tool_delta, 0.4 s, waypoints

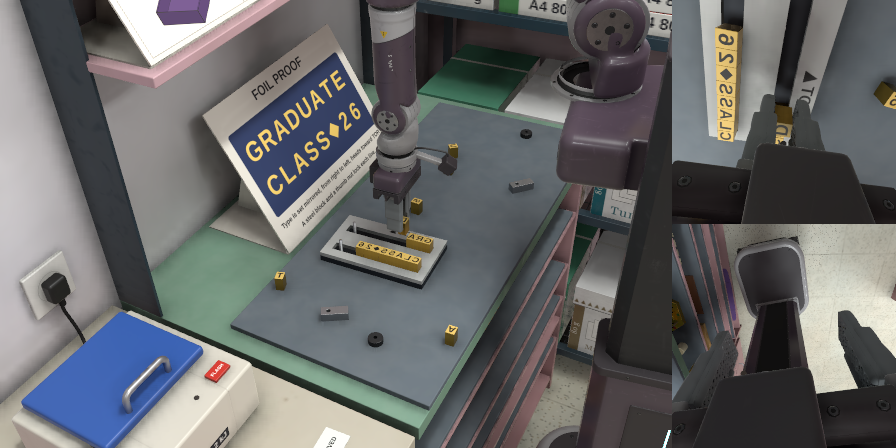R 681 630 1089, 0 100 0, 93 0 -36, 94. L 54 841 1084, 0 100 1, 47 0 88, 17. Base. Camera 1783, -4 61 79, 100 7 0

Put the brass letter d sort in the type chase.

R501500500 L501499500500500500483 B500500500
